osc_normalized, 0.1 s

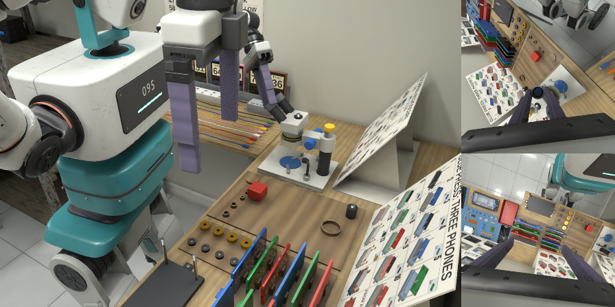R 383 -217 1256, 0 0 -100, 0 100 0, 128. L 324 362 1032, 43 -46 -78, -48 61 -62, 34. Base. Camera 551 -603 1503, -29 78 -55, 94 33 -2

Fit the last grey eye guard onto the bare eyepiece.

[0.000, 0.000, 0.000, 0.000, 0.000, 0.000, -1.00, 0.000, 0.000, 0.000, 0.000, 0.000, 0.000, 0.28, 0.000, 0.000, 0.000]
